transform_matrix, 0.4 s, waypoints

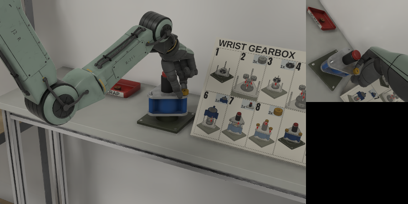R 700 -30 121, 13 -21 -97, 92 40 4, 16, tips 20 33 149, 21 84 151, 8 53 90, -13 48 80. Camera -400 -908 708, 68 61 -41, 67 -74 0
matrix: -0.379 0.915 0.135 0.700 0.891 0.401 -0.213 -0.030 -0.249 0.039 -0.968 0.121; gripper: 0.016; thumb: 0.020 0.033 0.149; index: 0.021 0.084 0.151; middle: 0.008 0.053 0.090; ring: -0.013 0.048 0.080

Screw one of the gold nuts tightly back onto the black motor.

matrix: -0.374 0.918 0.132 0.709 0.893 0.395 -0.216 -0.049 -0.250 0.037 -0.967 0.121; gripper: 0.015; thumb: 0.020 0.032 0.149; index: 0.020 0.078 0.149
